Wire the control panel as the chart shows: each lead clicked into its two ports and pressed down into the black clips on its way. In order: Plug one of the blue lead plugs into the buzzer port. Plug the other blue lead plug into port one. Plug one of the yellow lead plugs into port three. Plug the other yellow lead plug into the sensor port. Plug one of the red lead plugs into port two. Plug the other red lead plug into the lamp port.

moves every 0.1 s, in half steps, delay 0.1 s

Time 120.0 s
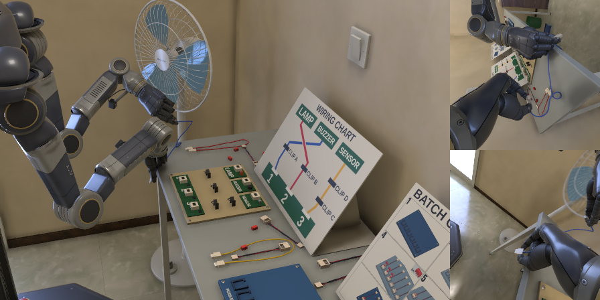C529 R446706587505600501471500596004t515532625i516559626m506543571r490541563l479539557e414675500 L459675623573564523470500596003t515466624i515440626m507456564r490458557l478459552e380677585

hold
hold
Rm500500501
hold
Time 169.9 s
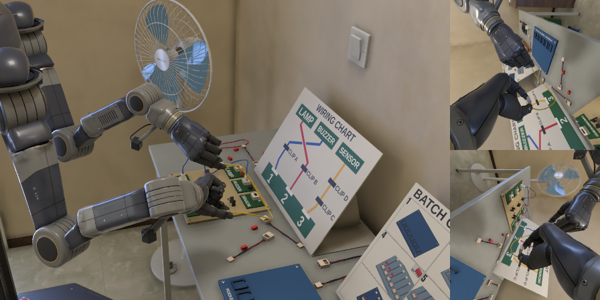C529 R503664483575562523471501596003t515535624i515560626m507544565r490543558l478541552e415671464 L499651514576561523471500596003t516467624i516441626m506455565r490458557l478459552e397660554

hold
hold
L498498501499500498500
R487502507499500503500 L493500509
R470506517499500504500 L482502521
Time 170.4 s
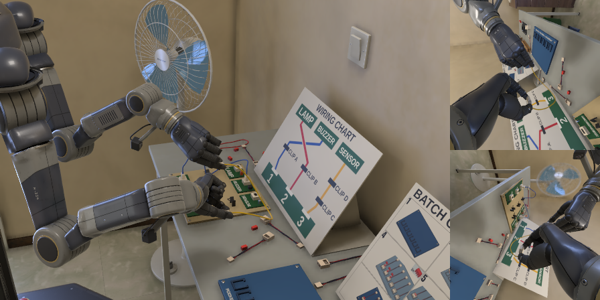C529 R503665483575562523471501596003t515535624i515560626m507544565r490543558l478541552e415671464 L499651514576561523470500596003t516467624i516441626m506455565r490458557l478459552e397661555

R451514528498500507500 L470506534
R436522535498500511500 L462510543
R431530539496498512500 L461514546501500502500
R435540538496498512500i501491497 L463520545t500492498i501509497
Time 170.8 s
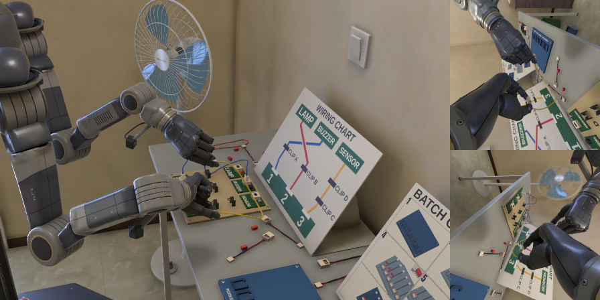C529 R492669489571567522471500596003t515535624i515560626m507544565r490543558l478541552e406676472 L492653522576561523471501596003t516467624i516441626m506455565r490458557l478459552e391667560

R442552535496500514500i501492498 L468526541t500494498i501508497m500500499
R448562533496500514500 L474530535499500503500
R455562529496500512500 L478530529499498504500t501493498i501507498
R462556524497500510500 L479528524
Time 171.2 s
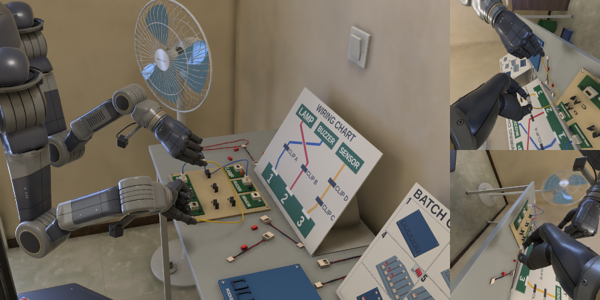C529 R479681496564574520470500596003t515535624i515560626m507544565r490543558l478541552e395679484 L486660530575562523471501596004t515468624i516442626m506455565r490458557l478459552e385672567

R467548520497500510500 L480524522501500502500
R471542519497500510500 L483520519499500503500
R479528514 L490512514
R490512508 L494504506
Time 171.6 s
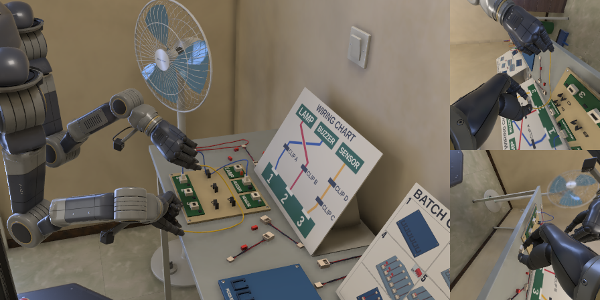C529 R473692500559578518471500596003t515535624i515560626m507544565r490543558l478541552e389679491 L482665534574564523470500595004t515467624i516442626m506455564r490458557l478459552e381674570

L496500501
R498498501
hold
hold
R497506499495500515500t501506499i501493498m500500501r500500501
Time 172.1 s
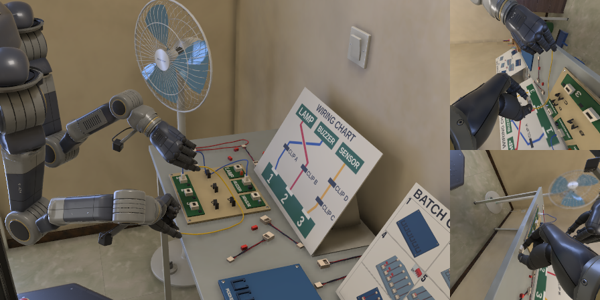C529 R472693501559579518471500596003t515535624i515560626m507544565r490543558l478541552e388679491 L482665534574564523470500595004t515467624i516442626m506455564r490458557l478459552e381674571

R496514499491500529500t501505499i501494498m500500502r500499501l501499501
R498516501490500533500r500499502l501499502
R501518502490500533500i501495498m500500502
R503520501490500531500
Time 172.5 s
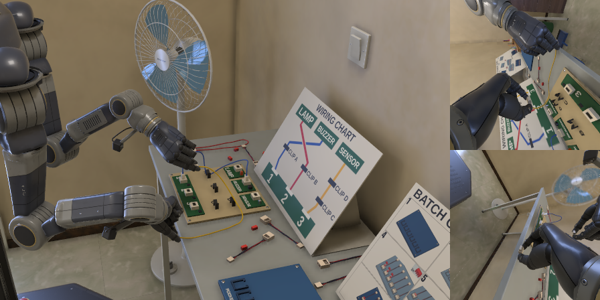C529 R472696500542590513471500596003t515534625i516560626m507544566r490542559l479540554e396679483 L482665534574564523470500595004t515467624i516442626m506455564r490458557l478459552e381674571

R503522501490500531500t501504499m500499502r500500501l500500501
R503524503490500531500i500496499e543492459
R504526505490500531500m500500502r500499502l500500502
R505524502491500529500t500503499i500497500m500500502
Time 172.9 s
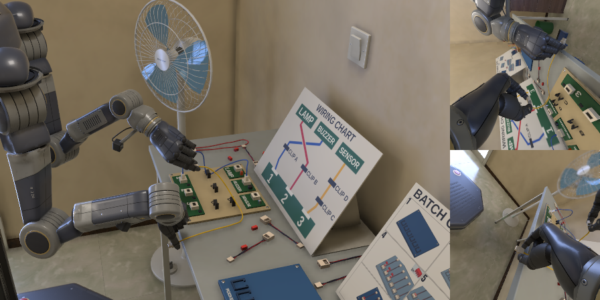C529 R472702500519598506470500596003t515534625i515560626m507543568r490542560l478540555e405677475 L482665534574564523470500595004t515467624i516442626m506455564r490458557l478459552e381674571

R505520502493500524500r500499502
R501512502496500512500m500500502l501500501
Ri501496499r500500501
R499498503500500500500r500500501
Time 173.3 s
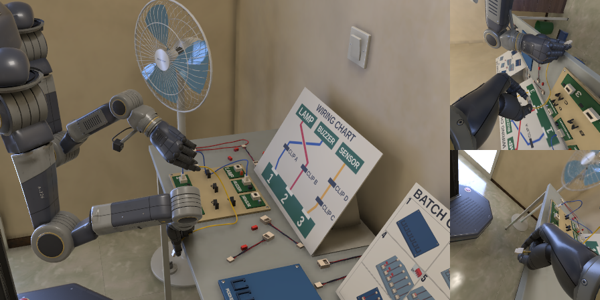C529 R472706500505600501470500595003t515534625i515561626m507544570r490540562l478540556e409676473 L482665534574564523470500595004t515467624i516442626m506455564r490458557l478459552e381674570

Rl500499501
Rm500500501
hold
Rt500505499i500495499
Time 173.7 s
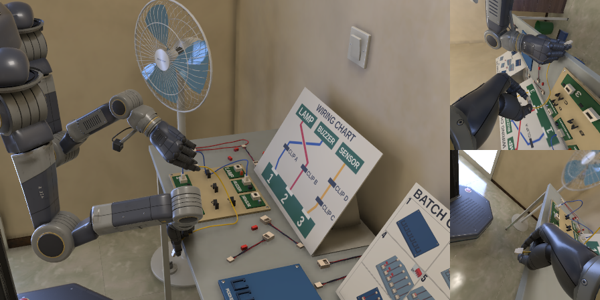C529 R472706501505600501470500595004t515533625i516560626m507544571r490540563l478539557e409676473 L482665534574564523470500595004t515467624i516442626m506455564r489458557l478459552e381674571

Rt501508498i501492498m500500498r500501499l501501499
R496496499499500498500m500500497r500501497l501501498 L498498501
R493480498503500490500t500509498i501491497 L498494501
R489462500506500481500m500500497r500500497l500500498 L499490503500502500500
